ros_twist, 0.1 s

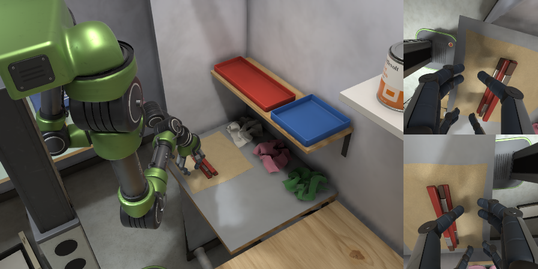R 382 75 955, 0 0 -100, -100 -1 0, 24, tips 0 -21 146, 12 20 147, -12 20 147. L 373 195 952, -1 0 -100, 99 12 -1, 24, tips 0 21 146, 12 -20 147, -12 -20 147. Base. Camera -50 -884 1997, 35 68 -64, 86 -50 -7

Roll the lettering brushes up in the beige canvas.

right_twist: {linear: {x: -0.004, y: -0.019, z: -0.051}, angular: {x: 0.00, y: 0.00, z: 0.00}}
right_gripper: {position: 0.024}
right_thumb: {thumb_x: 0.000, thumb_y: 0.000, thumb_z: 0.000}
right_index: {index_x: 0.000, index_y: 0.000, index_z: 0.000}
right_middle: {middle_x: 0.000, middle_y: 0.000, middle_z: 0.000}
left_twist: {linear: {x: 0.001, y: -0.009, z: -0.041}, angular: {x: 0.00, y: 0.00, z: 0.00}}
left_gripper: {position: 0.024}
left_thumb: {thumb_x: 0.000, thumb_y: 0.000, thumb_z: 0.000}
left_index: {index_x: 0.000, index_y: 0.000, index_z: 0.000}
left_middle: {middle_x: 0.000, middle_y: 0.000, middle_z: 0.000}
cmd_vel: {linear: {x: 0.000, y: 0.000}, angular: {z: 0.00}}
